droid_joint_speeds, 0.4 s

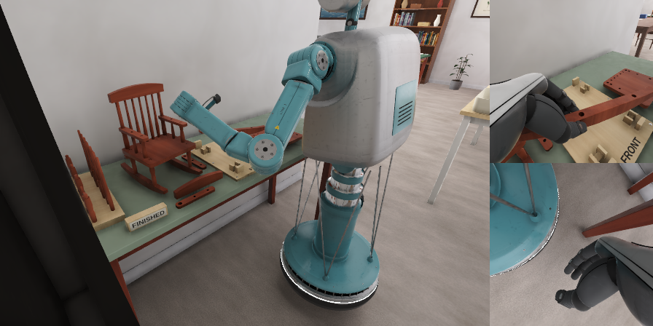R joints -2 32 -62 55 -162 25 -136, 31 -301 386, -67 -6 -74, 74 7 -67, 30, tips 15 24 124, 21 69 125, 4 69 125. L joints -10 44 41 111 100 -92 -9, 338 381 888, -22 -58 -79, -93 36 0, 12, tips 18 -31 124, 20 -59 126, 4 -58 125. Torso joints 239. Base. Camera -376 928 1260, 64 -60 -49, -69 -73 0

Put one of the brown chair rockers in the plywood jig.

[0.00, 0.00, 0.00, 0.00, 0.00, 0.00, 0.00, 0.69, 0.000, 0.000, 0.000, 0.000, 0.000, 0.000, 0.000, 0.000, 0.000, 0.66, 0.21, -0.98, -0.14, 0.07, 0.01, -0.17, 1.00, 0.000, 0.000, 0.000, 0.000, 0.000, 0.000, 0.000, 0.000, 0.000, 0.000, 0.000, 0.000, 0.000]
